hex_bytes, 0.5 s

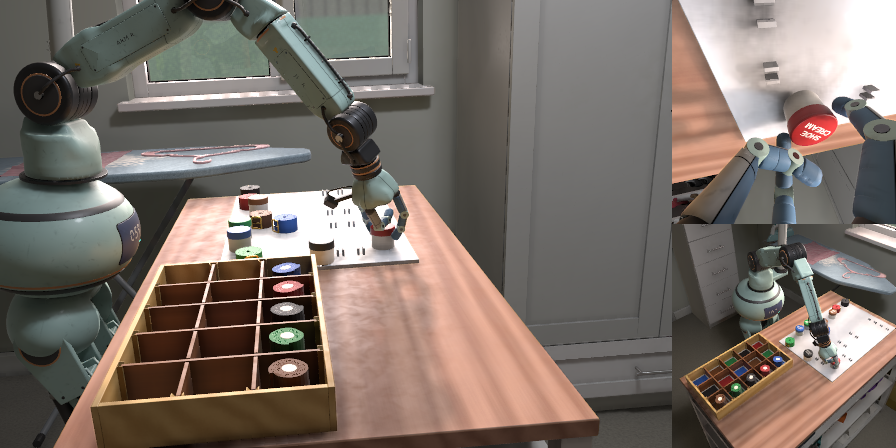R 91 431 1275, 28 94 21, 44 -31 84, 54, tips 0 28 102, 58 34 146, -9 5 146. Base. Camera 475, -1 30 95, 100 4 0

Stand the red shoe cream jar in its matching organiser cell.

8017FB80E800800800AFF8008008007897B08018397E17F3800800800
